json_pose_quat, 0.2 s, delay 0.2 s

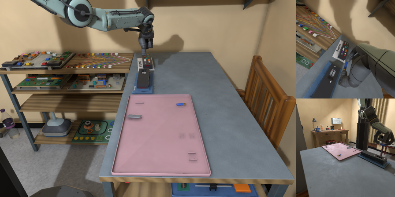R 650 465 959, 0 2 -100, 27 96 2, 23, tips 22 27 129, 22 85 131, 8 53 80, -13 49 71. Camera 433 -659 1359, 17 84 -52, 98 -22 -3
{"arm": {"position": [0.650, 0.465, 0.959], "rotation": [0.001, -0.138, -0.990, -0.011], "gripper": 0.023, "thumb": [0.022, 0.027, 0.129], "index": [0.022, 0.085, 0.131], "middle": [0.008, 0.053, 0.080], "ring": [-0.013, 0.049, 0.071]}}

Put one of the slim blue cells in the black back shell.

{"arm": {"position": [0.650, 0.465, 0.946], "gripper": 0.007, "thumb": [0.022, 0.031, 0.128], "index": [0.022, 0.082, 0.130]}}
